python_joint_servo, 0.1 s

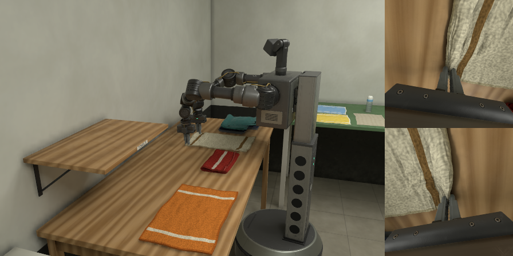R joints 95 -4 -127 56 -62 27 -123, 614 -72 17, -6 0 -100, 99 14 -6, 6. L joints 97 11 -123 76 -61 17 74, 586 155 17, -5 -1 -100, -99 -14 5, 7. Torso joints 693. Base. Camera -377 1922 765, 44 -84 -31, -89 -46 -2
right.servo_j([1.651, -0.073, -2.216, 0.980, -1.075, 0.467, -2.153])
right.gripper.move(0.006)
left.servo_j([1.685, 0.198, -2.148, 1.319, -1.068, 0.291, 1.290])
left.gripper.move(0.007)
torso.move(0.693)
base.move(0.000, 0.000, 0.000)

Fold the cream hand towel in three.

right.servo_j([1.684, -0.062, -2.199, 1.018, -1.097, 0.476, -2.141])
right.gripper.move(0.004)
left.servo_j([1.714, 0.208, -2.132, 1.337, -1.095, 0.322, 1.291])
left.gripper.move(0.002)
